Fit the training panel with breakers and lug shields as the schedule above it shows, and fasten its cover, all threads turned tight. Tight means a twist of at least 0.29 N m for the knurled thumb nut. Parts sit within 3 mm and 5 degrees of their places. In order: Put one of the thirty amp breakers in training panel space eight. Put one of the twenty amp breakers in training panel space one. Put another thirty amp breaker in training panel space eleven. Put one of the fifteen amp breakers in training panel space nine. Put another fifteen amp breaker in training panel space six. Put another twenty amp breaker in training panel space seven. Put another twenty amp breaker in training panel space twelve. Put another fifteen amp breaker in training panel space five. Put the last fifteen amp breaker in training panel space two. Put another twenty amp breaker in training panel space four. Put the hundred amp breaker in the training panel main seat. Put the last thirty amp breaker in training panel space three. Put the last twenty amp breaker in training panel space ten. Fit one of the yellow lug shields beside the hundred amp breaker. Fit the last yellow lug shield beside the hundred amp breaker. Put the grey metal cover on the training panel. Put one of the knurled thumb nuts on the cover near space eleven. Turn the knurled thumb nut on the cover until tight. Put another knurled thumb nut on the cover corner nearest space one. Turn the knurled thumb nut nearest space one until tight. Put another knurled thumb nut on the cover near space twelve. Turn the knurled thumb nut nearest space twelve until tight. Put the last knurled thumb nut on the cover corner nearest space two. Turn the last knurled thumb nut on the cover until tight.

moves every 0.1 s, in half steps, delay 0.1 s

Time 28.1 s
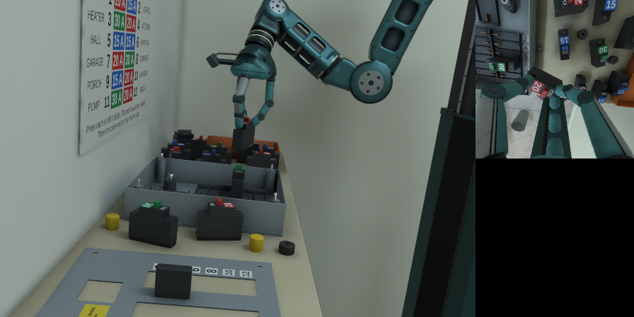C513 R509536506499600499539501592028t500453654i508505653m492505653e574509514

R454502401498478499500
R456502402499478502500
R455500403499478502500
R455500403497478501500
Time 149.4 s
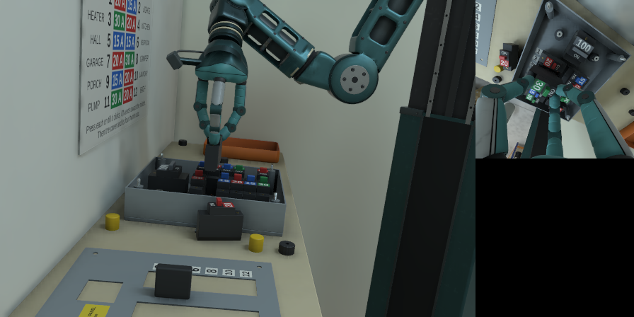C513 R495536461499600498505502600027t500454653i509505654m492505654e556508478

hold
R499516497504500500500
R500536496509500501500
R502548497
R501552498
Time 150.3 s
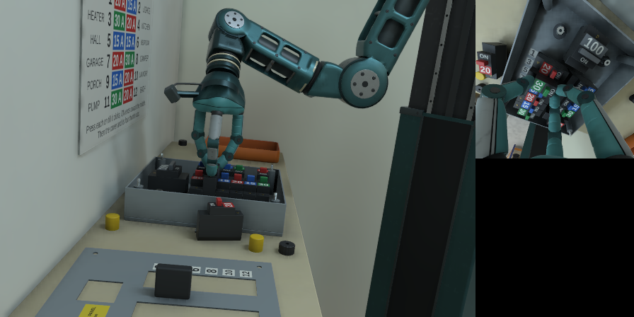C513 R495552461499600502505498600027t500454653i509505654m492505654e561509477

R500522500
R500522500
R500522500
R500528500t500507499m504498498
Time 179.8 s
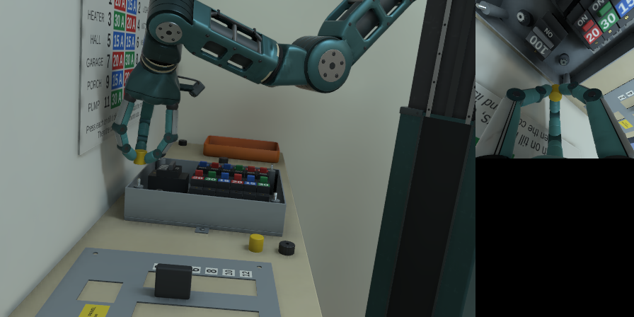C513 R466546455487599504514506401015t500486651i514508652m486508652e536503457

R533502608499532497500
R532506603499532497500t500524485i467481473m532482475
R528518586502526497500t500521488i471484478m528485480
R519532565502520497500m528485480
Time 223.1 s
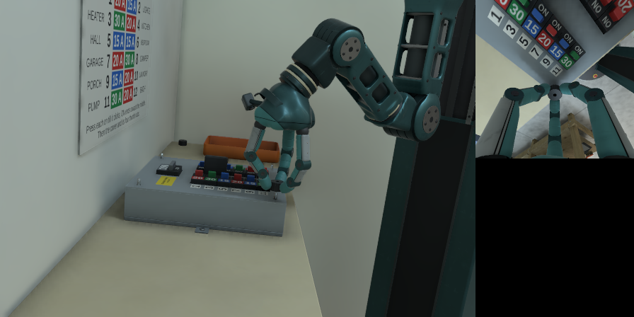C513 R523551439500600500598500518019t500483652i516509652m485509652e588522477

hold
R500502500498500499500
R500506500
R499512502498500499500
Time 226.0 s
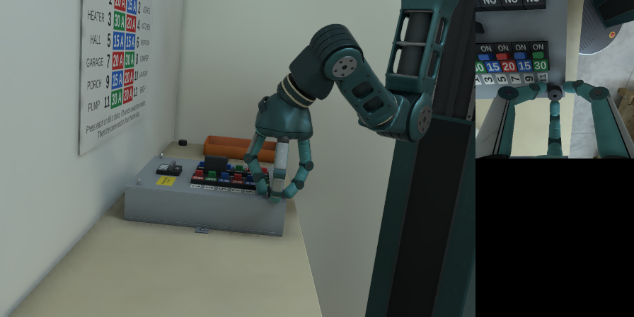C513 R522554439500600499582500443033t500475652i521512652m478512652e581522471

R503500502503420499500
R521498524502440501500
R532496540
R505496524
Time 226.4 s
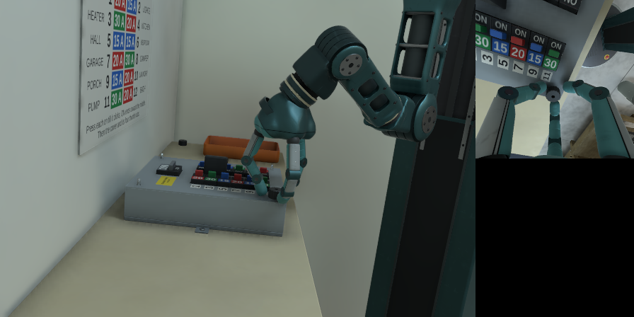C513 R525554442500600500598500478033t500475652i521512652m478512652e590522479

R464498495500500500500
R440500480
R435500476
R475502471m507496498
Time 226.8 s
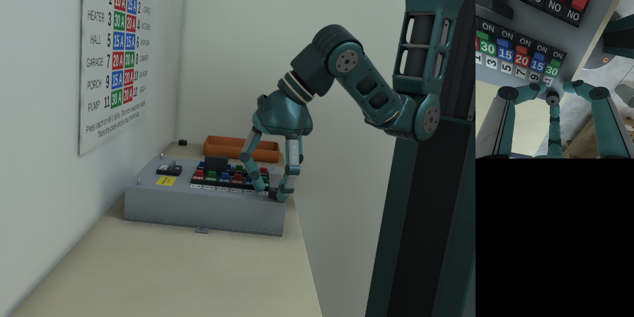C513 R518554442500600500598500479036t500475652i521512652m474515653e583522473

R521500464m503498499
R548498459m501499500
R556500457
R538500490i492495498
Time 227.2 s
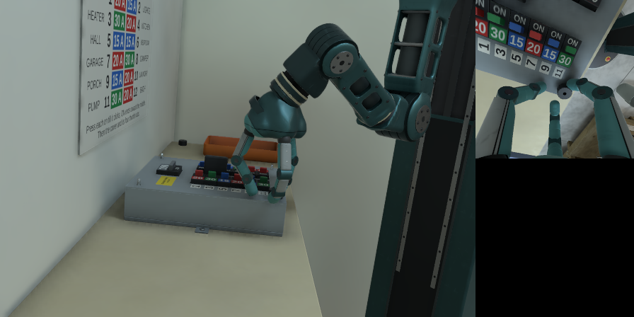C513 R522554435500600500598500479037t500475652i527515654m479512652e583522473

R520502533i496498499
R511500560i499499500
R511502572
R492500542t500507498
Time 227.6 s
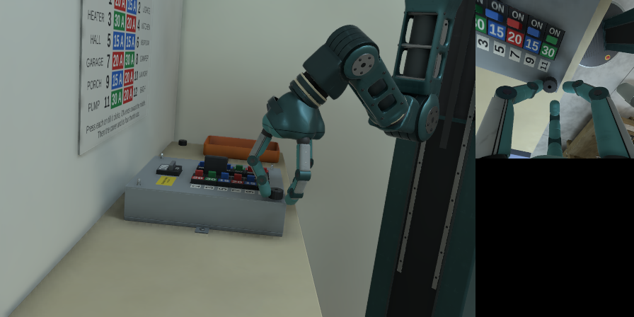C513 R526554441499600500598501479036t500470654i521512652m479512652e590522479

R460498502
R441500479t500501500
R433500472t500499500
R472502469m507496498
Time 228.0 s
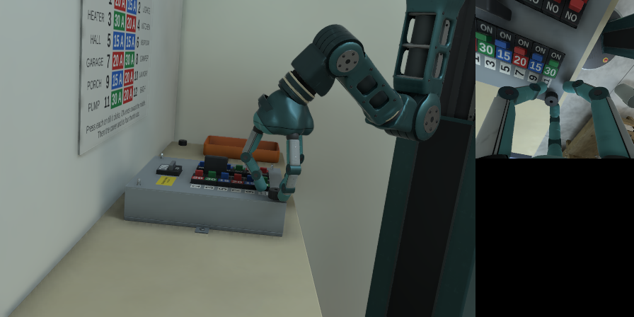C513 R519554441499600500598501479036t500476652i521512653m474515654e583522473

R519500465m503498499
R549498461m501500500
R559500456
R541500485i492496497
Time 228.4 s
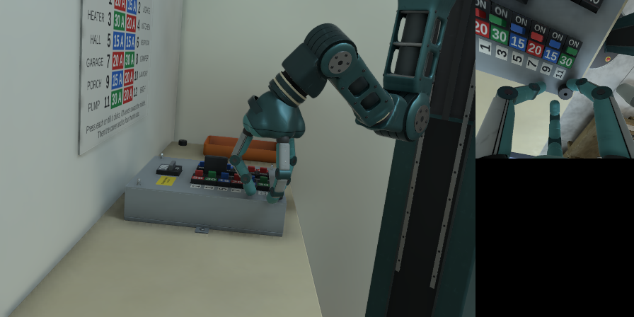C513 R522554435500600500598500479037t500475652i527515654m479512652e583522473

R521502531
R510502562i499500500
R508502572t500502500
R491500543t500507499
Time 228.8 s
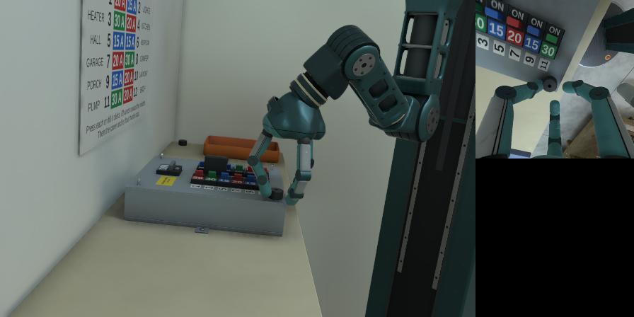C513 R526554441499600500598501479036t500470653i521512652m479512653e590522479

R461498503
R443500478t500501500
R433500472
R469502470t500499500m507496498
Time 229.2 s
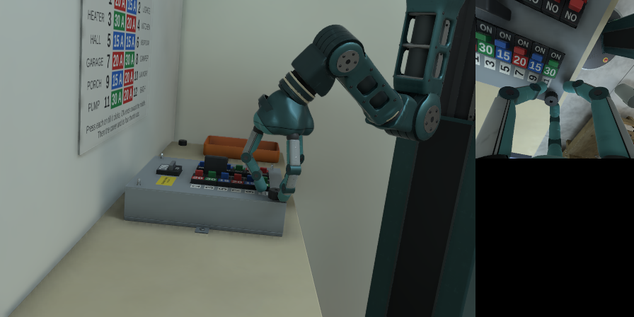C513 R519554441499600500598501479036t500476653i521512653m474515654e583522473

R519500465m503498499
R549498461m501500500
R559498456
R541500485i492495497
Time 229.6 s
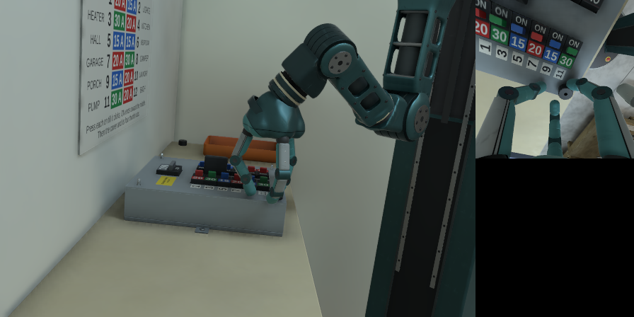C513 R522554435500600500598500479037t500475653i527516654m479512653e583522473

R522502529
R510502562i499500500
R508502572
R491500543t500507498
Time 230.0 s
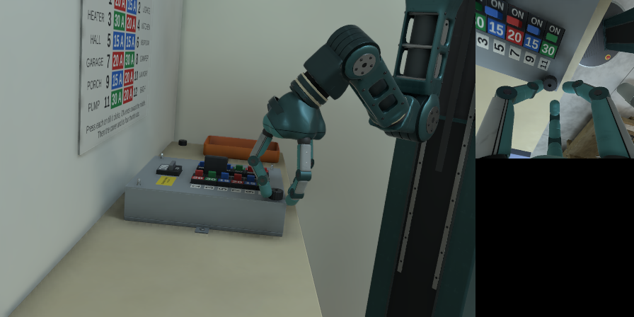C513 R526554440499600500598501479036t500470654i521512652m479512653e590522479

R461498503
R443500478t500501500
R433500472
R469502470t500499500m507496497
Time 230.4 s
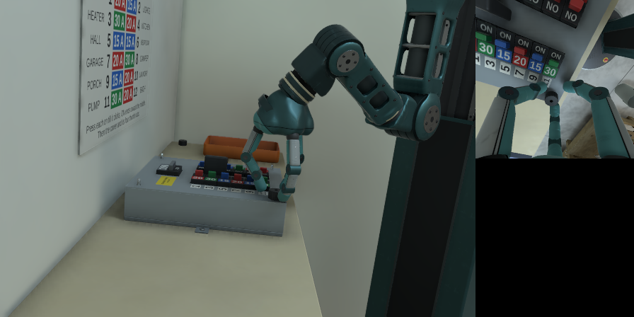C513 R519554441499600500598501479036t500476652i521512653m475515654e583522473

R519500465m503498499
R549498461m501500500
R562498455
R543500486i492495497
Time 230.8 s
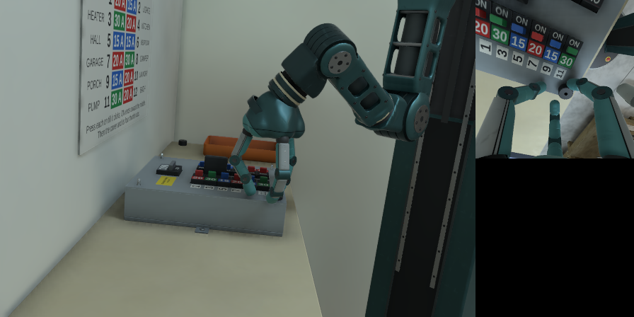C513 R522554435500600500598500479037t500475652i527516654m479512653e583522473

R521502531
R508502561i499499499
R507502574
R491500543t500507499i501500501
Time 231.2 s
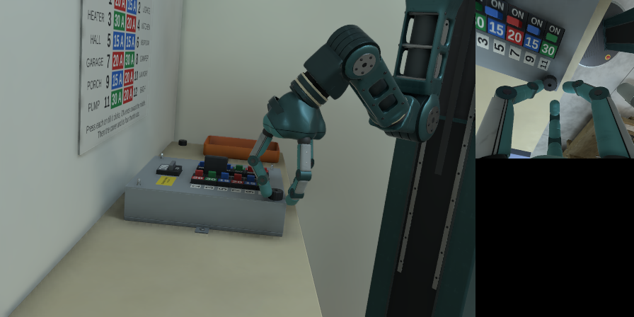C513 R526554440499600500598501479036t500470654i521512652m479512653e590522479

R462498501
R443500478t500501500
R433500472
R469502470t500499500m506496498
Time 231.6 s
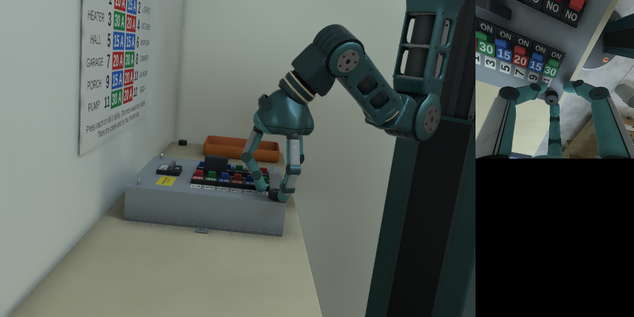C513 R519554441499600500598501479036t500476653i522512653m475515654e583522473

R520500466
R549498461m501500500
R557500455
R527500490i492495497
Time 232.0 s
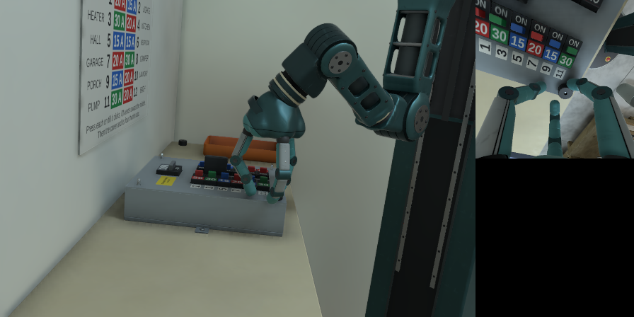C513 R522554435500600500598500479037t500475653i527516654m479512653e583522473

R494502534500494500500
R484502539499458497500i499499500
R491500523499424497500
R499498509499442502500
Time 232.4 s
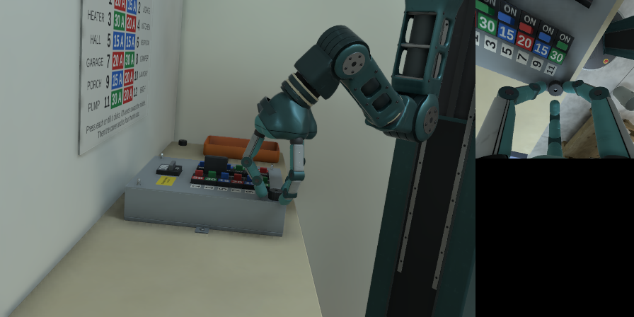C513 R522554439501600500600499500033t500475653i521512652m479512653e588522477

hold
hold
R499502495500500500500
Rt500503500i497498500m503498500
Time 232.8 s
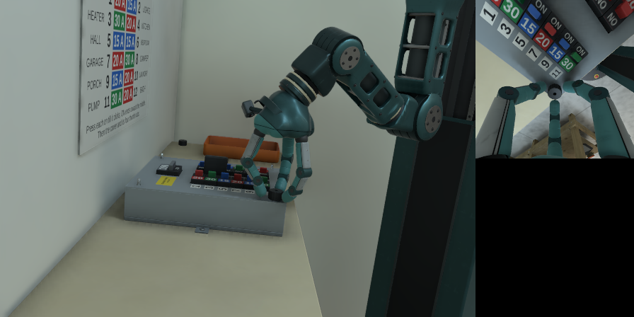C513 R523554439499600500599501517033t500475653i521512653m479512653e589522478

Rt500506500i495497500m505497500
Ri495497500m505497500
Rt500506500i494497500m505497500
Rt500506499i499499499m505497499
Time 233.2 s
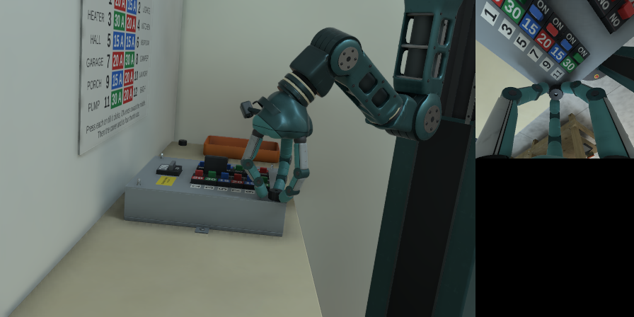C513 R522554439499600500598501517023t500481653i518510653m483510653e589522478

R501500498t500503500m506497499
Rt500514493i479488488m518489489
Rt500526483i463479473m533481474
R500500500500506500500t500527483i463479472m533481473
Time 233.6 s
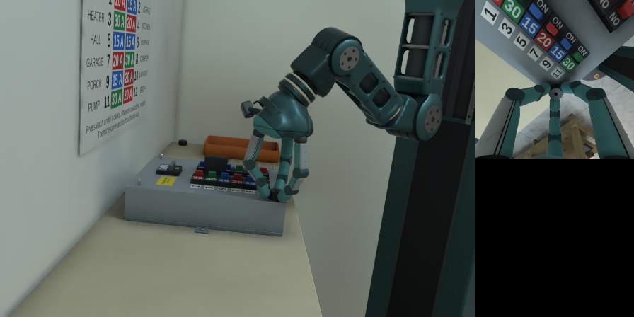C513 R522554439499600500598501517019t500483652i517510653m486508653e589522478

R501498498501542498500t500528482i463479470m535480470
R503498499501582498500t500530480i461477466m538478465
R501498498500602500500t500533476i458476460m541477459
R501498498500600500500t500535475i457475458m542476457
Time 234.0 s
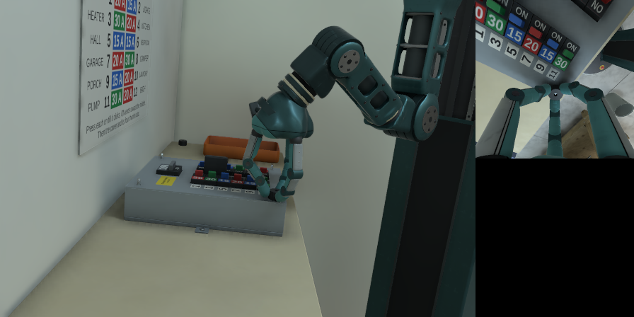C513 R522554439500600500598500478017t500485652i515509652m486508652e584522474

R502498497501564503500
R502496497502524501500t500534475
hold
hold
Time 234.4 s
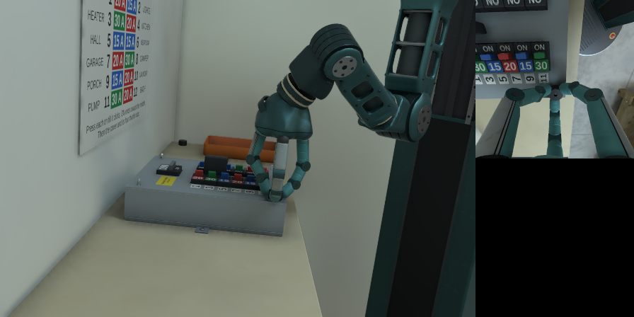C513 R522554439500600500582500443017t500485651i515509652m486508652e581522471

Rt500527483i464480472m535480471
Rt500510495i486492493m514492493
Rt500499500i500500501m500500501
Rt500499500i501500500m499500500
Rt500499499i501501499m499501499
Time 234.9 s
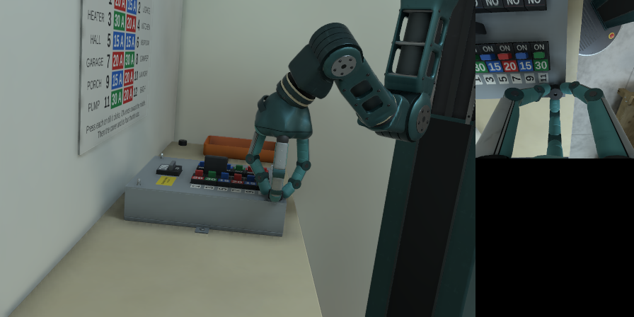C513 R522554439500600500582500443021t500482652i517510654m484509654e581522471

Rt500499499i501501499m499501499
Rt500496499i504502499m494503499
Rt500494500i505503499
R500500500i503502500
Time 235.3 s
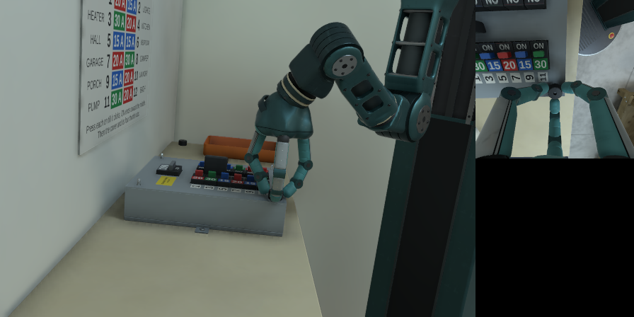C513 R522554439500600500582500443030t500477652i521512652m480511652e581522471

Rt500498501
hold
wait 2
R500500500500458500500
R500500500500414500500
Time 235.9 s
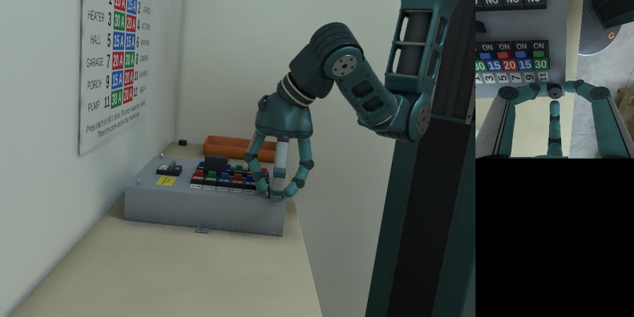C513 R522554439500600500584500446034t500475653i522513653m478513652e582522472

R502500501500396500500
R502500501497402501500
R500500500499440502500
R498500499499480502500
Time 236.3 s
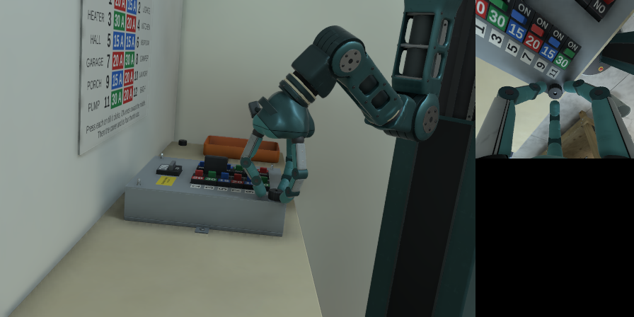C513 R523554439500600500599500514034t500475653i522513653m478513652e589522478

R498500499500496500500
hold
hold
Rt500503500i497499500m502499500
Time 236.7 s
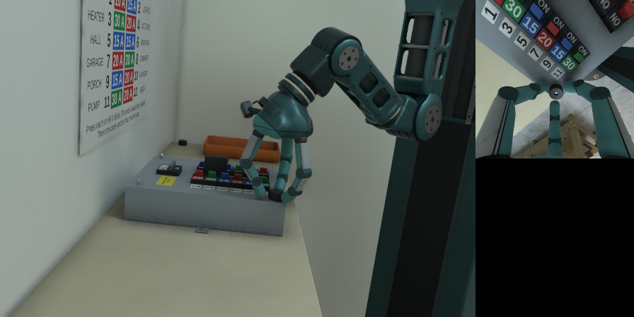C513 R522554439500600500598500518034t500475653i522513653m478513652e589522478

Rt500505500i496497500m504498500
Rt500505500i495497500
Rt500505500i495497500m504498500
Rt500505500i499500500m504498500
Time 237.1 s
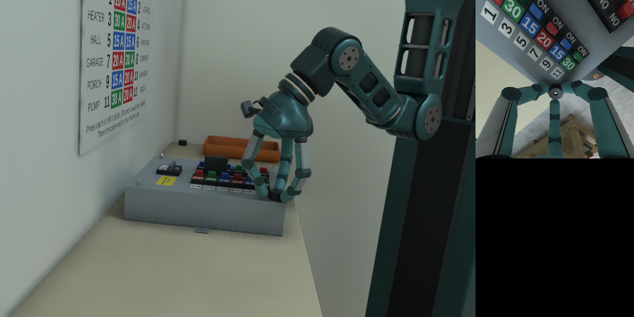C513 R522554439500600500598500518025t500480653i519511653m481511652e589522478

Rt500505500m504498500
Rt500500499m504498500
Rt500502499i497499499m501500500
Rt500516492i479488489m518490490
Rt500528484i467481476m530483477
